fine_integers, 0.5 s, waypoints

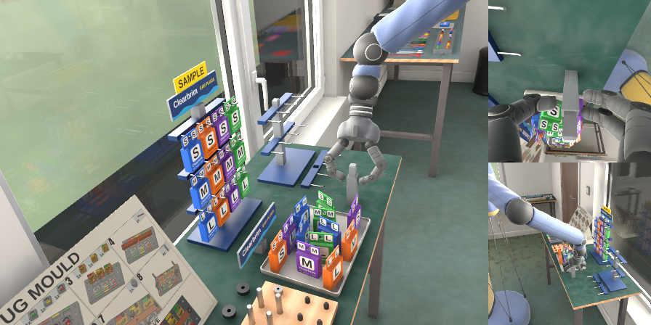R 682 -359 71, -10 50 -86, -98 -19 0, 39, tips 0 -32 158, 15 30 160, -15 30 160. Base. Camera 325 494 692, 57 -65 -50, -80 -59 -13
68238,-35869,7079,-21155,17549,5767,3943,0,-3174,15826,1517,3023,16006,-1517,3014,16044,0,0,0

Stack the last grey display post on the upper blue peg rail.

68170,-35486,6512,-21140,17491,5683,3065,0,-2674,15826,1517,2573,16006,-1517,2514,16044,-3,-2,-2
